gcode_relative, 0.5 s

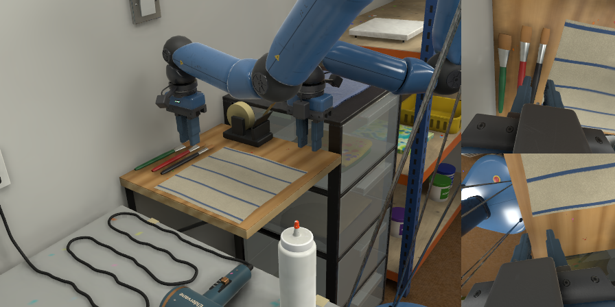R 325 -2 68, 0 1 -100, 100 -5 0, 28. L 611 104 60, 0 0 -100, -100 5 0, 24. Base. Camera -195 931 579, 57 -69 -44, -79 -60 -7

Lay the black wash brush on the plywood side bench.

T2 G91 G1 X1.8 Y9.0 Z-24.8
